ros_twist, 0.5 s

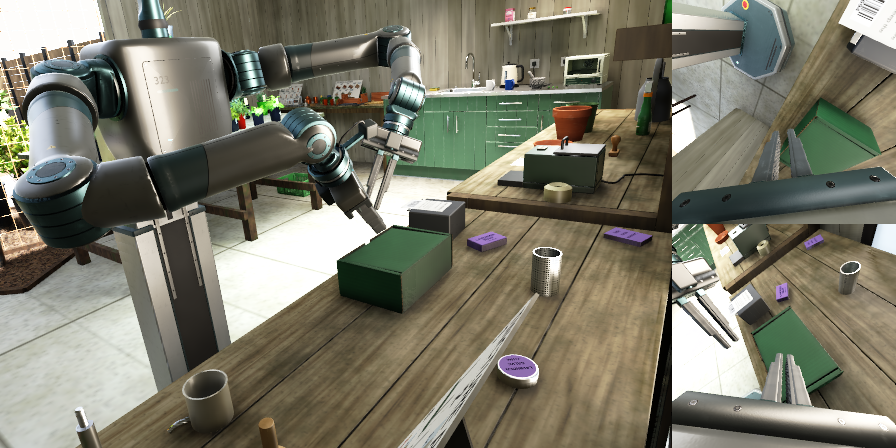R 627 28 150, 2 64 -77, 73 -53 -43, 7. L 529 157 141, -9 -52 -85, 77 50 -40, 15. Base. Camera 1081 -648 449, -60 73 -34, 79 61 -9

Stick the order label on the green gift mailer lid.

right_twist: {linear: {x: 0.056, y: 0.058, z: 0.026}, angular: {x: -0.72, y: 0.04, z: -0.03}}
right_gripper: {position: 0.000}
left_twist: {linear: {x: -0.053, y: 0.086, z: -0.007}, angular: {x: -0.41, y: 0.23, z: 0.54}}
left_gripper: {position: 0.019}
cmd_vel: {linear: {x: 0.000, y: 0.000}, angular: {z: 0.000}}
